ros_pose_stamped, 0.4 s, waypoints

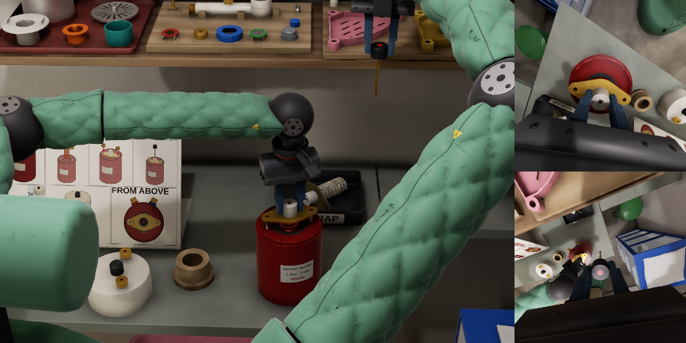R 879 -375 526, 0 1 -100, 0 -100 -1, 30. L 787 -223 212, 0 0 -100, -40 92 0, 30. Camera -481 -396 1182, 81 15 -57, 17 -98 -2
right_pose: {position: {x: 0.8794, y: -0.3746, z: 0.5260}, orientation: {x: -1.000, y: 0.001, z: 0.001, w: 0.003}}
right_gripper: {position: 0.0304}
left_pose: {position: {x: 0.7867, y: -0.2225, z: 0.2118}, orientation: {x: 0.203, y: -0.979, z: -0.001, w: 0.002}}
left_gripper: {position: 0.0296}

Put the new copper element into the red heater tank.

right_pose: {position: {x: 0.8794, y: -0.3748, z: 0.5259}, orientation: {x: -1.000, y: -0.001, z: 0.001, w: 0.001}}
right_gripper: {position: 0.0000}
left_pose: {position: {x: 0.7869, y: -0.2223, z: 0.2038}, orientation: {x: 0.203, y: -0.979, z: -0.001, w: 0.001}}
left_gripper: {position: 0.0196}
